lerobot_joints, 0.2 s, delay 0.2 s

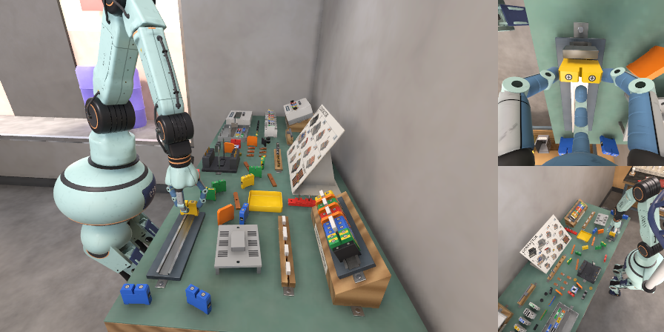R joints 44 18 133 18 26 -22, 239 -234 891, 1 4 -100, 80 -61 -1, 40, tips 0 -39 147, 31 19 147, -7 4 147. Torso joints 272. Base. Camera 369 -856 1328, 8 90 -44, 100 -8 1
{"j1.pos": 43.6, "j2.pos": 17.9, "j3.pos": 132.7, "j4.pos": 17.8, "j5.pos": 25.7, "j6.pos": -22.2, "grip.pos": 28, "thumb_x.pos": 0.0, "thumb_y.pos": -38.8, "thumb_z.pos": 147.4, "index_x.pos": 31.0, "index_y.pos": 19.2, "index_z.pos": 147.3, "middle_x.pos": -6.8, "middle_y.pos": 4.2, "middle_z.pos": 146.9, "t1.pos": 271.9, "forward.pos": 0.0, "left.pos": 0.0, "turn_left.pos": 0.0}

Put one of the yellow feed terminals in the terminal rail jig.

{"j1.pos": 42.3, "j2.pos": 19.3, "j3.pos": 133.1, "j4.pos": 18.1, "j5.pos": 24.3, "j6.pos": -22.4, "grip.pos": 17, "thumb_x.pos": 0.0, "thumb_y.pos": -29.2, "thumb_z.pos": 145.4, "index_x.pos": 22.2, "index_y.pos": 7.4, "index_z.pos": 143.6, "middle_x.pos": -7.3, "middle_y.pos": 4.5, "middle_z.pos": 146.4, "t1.pos": 271.9, "forward.pos": 0.0, "left.pos": 0.0, "turn_left.pos": 0.0}
